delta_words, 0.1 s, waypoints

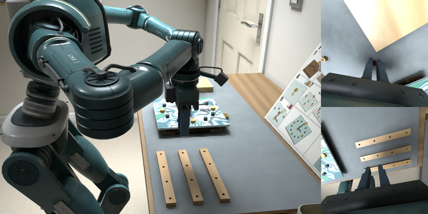R 56 377 708, 0 100 1, 11 1 -99, 21. L 75 476 1180, 0 100 1, 79 0 -62, 12. Base. Camera 498, 0 41 91, 100 0 0

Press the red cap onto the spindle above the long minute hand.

R away 1 tipright 1 close 1 L right 0 tipaway 0 close 4 B500500500
